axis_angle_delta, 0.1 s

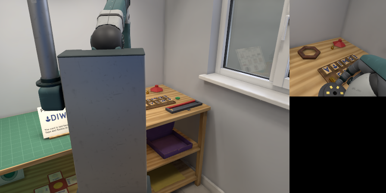R 638 -32 241, 28 37 -89, 79 -62 -1, 32, tips 16 14 125, 15 79 125, 6 45 63. Base. Camera -756 -81 729, 93 -5 -37, -6 -100 -1

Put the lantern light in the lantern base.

position: 0.0 0.0 -0.4; rotation: 0.47 -0.79 0.39 0.1; gripper: 1.7; thumb: 0.1 2.1 -0.3; index: 0.2 -2.0 -0.4; middle: 0.0 0.0 0.0
base: 0.0 0.0 0.0
